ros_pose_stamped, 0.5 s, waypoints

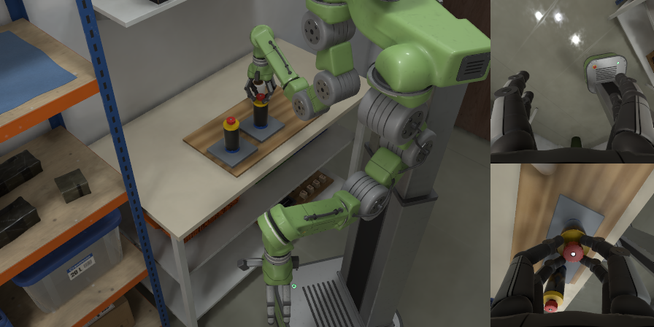R 186 -519 167, 2 0 -100, -84 54 -1, 24, tips 19 -20 147, 18 20 147, -18 19 147, -18 -19 146. L 378 334 225, 0 0 -100, -20 -98 0, 126, tips 18 74 147, 18 -74 147, -18 -74 147, -18 74 147. Base. Camera 595 976 1313, -16 -70 -69, -97 24 -2
right_pose: {position: {x: 0.1861, y: -0.5195, z: 0.1671}, orientation: {x: -0.479, y: 0.878, z: -0.005, w: 0.006}}
right_gripper: {position: 0.0237}
right_thumb: {thumb_x: 0.0188, thumb_y: -0.0198, thumb_z: 0.1468}
right_index: {index_x: 0.0184, index_y: 0.0198, index_z: 0.1469}
right_middle: {middle_x: -0.0184, middle_y: 0.0194, middle_z: 0.1467}
right_ring: {ring_x: -0.0184, ring_y: -0.0189, ring_z: 0.1462}
left_pose: {position: {x: 0.3778, y: 0.3344, z: 0.2246}, orientation: {x: -0.995, y: 0.100, z: 0.000, w: 0.001}}
left_gripper: {position: 0.1261}
left_thumb: {thumb_x: 0.0184, thumb_y: 0.0740, thumb_z: 0.1466}
left_index: {index_x: 0.0184, index_y: -0.0741, index_z: 0.1465}
left_middle: {middle_x: -0.0184, middle_y: -0.0741, middle_z: 0.1465}
left_ring: {ring_x: -0.0184, ring_y: 0.0741, ring_z: 0.1465}
base: {forward: 0.0000, left: 0.0000, turn_left: 0.000}

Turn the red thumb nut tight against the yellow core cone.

right_pose: {position: {x: 0.1855, y: -0.5193, z: 0.1672}, orientation: {x: -0.500, y: 0.866, z: -0.004, w: 0.005}}
right_gripper: {position: 0.0141}
right_thumb: {thumb_x: 0.0188, thumb_y: -0.0138, thumb_z: 0.1468}
right_index: {index_x: 0.0184, index_y: 0.0138, index_z: 0.1470}
right_middle: {middle_x: -0.0184, middle_y: 0.0144, middle_z: 0.1467}
right_ring: {ring_x: -0.0184, ring_y: -0.0149, ring_z: 0.1472}
left_pose: {position: {x: 0.3776, y: 0.3346, z: 0.2246}, orientation: {x: -0.995, y: 0.100, z: 0.000, w: 0.001}}
